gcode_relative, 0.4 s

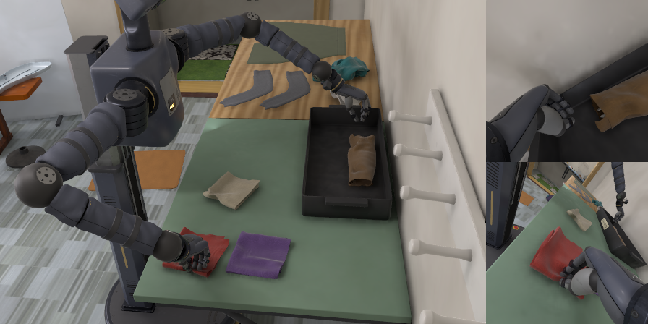R 228 -371 17, 1 9 -100, 17 98 9, 0, tips 15 38 125, 21 52 126, 4 51 125, -13 47 122, -28 49 109. L 697 359 77, 21 -15 -97, -98 0 -21, 5, tips 15 -37 124, 21 -57 125, 3 -57 126, -12 -58 122, -28 -59 109. Base. Camera 582 -1347 1019, -16 82 -55, 99 15 -6

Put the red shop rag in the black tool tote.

T1 G91 G1 X-0.3 Y1.8 Z2.9
T1 M100 (thumb) 0.0 1.0 -0.3
T1 M100 (middle) -0.1 -1.5 -0.2
T2 G91 G1 X-0.3 Y0.6 Z5.7 A0.4 B0.2 C-0.5 S6.2
T2 M100 (index) 0.0 -0.9 0.0
T2 M100 (middle) 1.0 -1.2 0.0
T2 M100 (ring) 0.0 -0.9 0.0
T2 M100 (little) -0.1 -1.3 0.0
